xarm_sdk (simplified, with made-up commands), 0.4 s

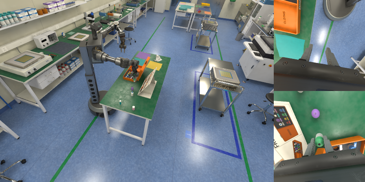R 550 -305 138, 1 -1 -100, -88 48 -1, 27. L 430 299 263, 0 0 -100, -88 47 0, 44. Base. Camera 287 -1807 1377, 15 71 -69, 99 -15 5
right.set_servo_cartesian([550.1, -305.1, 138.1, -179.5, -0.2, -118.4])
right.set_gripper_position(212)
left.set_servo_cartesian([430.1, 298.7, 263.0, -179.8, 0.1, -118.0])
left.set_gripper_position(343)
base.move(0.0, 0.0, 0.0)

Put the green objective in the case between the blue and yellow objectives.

right.set_servo_cartesian([478.4, -246.6, 140.1, -179.9, -0.2, -118.4])
right.set_gripper_position(174)
left.set_servo_cartesian([430.5, 299.1, 262.8, -179.7, 0.2, -118.0])
